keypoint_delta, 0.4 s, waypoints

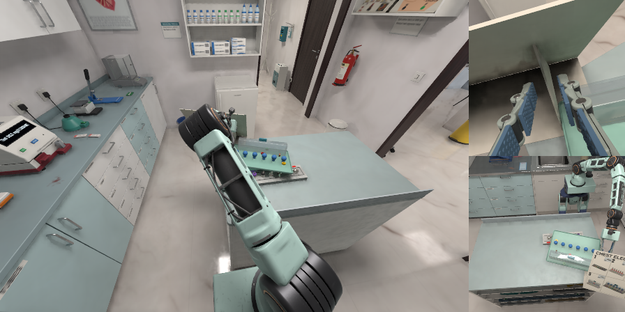R -17 543 836, 15 63 76, 98 -1 -19, 32. Base. Camera 1572, 0 68 73, 100 0 0

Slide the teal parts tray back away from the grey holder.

R507533538500499501500499501 B500500500
